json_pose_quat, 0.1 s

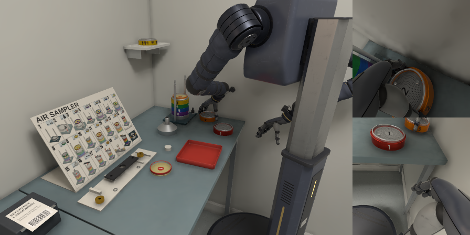R 150 -201 -13, -7 37 -93, 100 -3 -8, 96, tips 15 -12 123, 21 106 124, 4 106 125, -13 107 122, -28 104 102. L 493 -125 22, -5 0 -100, -100 5 5, 96, tips 16 1 126, 21 -112 120, 4 -115 119, -13 -112 119, -28 -108 100. Camera -404 827 572, 73 -56 -40, -61 -79 -1
{"right": {"position": [0.150, -0.201, -0.013], "rotation": [0.160, -0.708, -0.679, -0.106], "gripper": 0.096, "thumb": [0.015, -0.012, 0.123], "index": [0.021, 0.106, 0.124], "middle": [0.004, 0.106, 0.125], "ring": [-0.013, 0.107, 0.122], "little": [-0.028, 0.104, 0.102]}, "left": {"position": [0.493, -0.125, 0.022], "rotation": [0.018, 0.687, -0.726, -0.017], "gripper": 0.096, "thumb": [0.016, 0.001, 0.126], "index": [0.021, -0.112, 0.120], "middle": [0.004, -0.115, 0.119], "ring": [-0.013, -0.112, 0.119], "little": [-0.028, -0.108, 0.100]}}

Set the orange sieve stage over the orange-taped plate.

{"left": {"position": [0.497, -0.122, 0.063], "rotation": [0.018, 0.687, -0.726, -0.016], "gripper": 0.085, "thumb": [0.015, -0.028, 0.127], "index": [0.020, -0.095, 0.124], "middle": [0.004, -0.109, 0.120], "ring": [-0.012, -0.106, 0.121], "little": [-0.029, -0.110, 0.099]}}
